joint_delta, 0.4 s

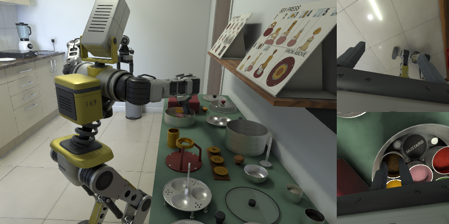R joints 86 10 -95 59 -103 91 -55, 563 -108 44, 7 -26 -96, -97 -26 0, 24. L joints 123 58 -109 91 -73 99 -148, 452 330 235, 0 0 -100, 0 -100 0, 110. Torso joints 332. Base. Camera -513 -813 534, 73 58 -36, 63 -77 4

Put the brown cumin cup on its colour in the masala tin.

R505500500504500505503490
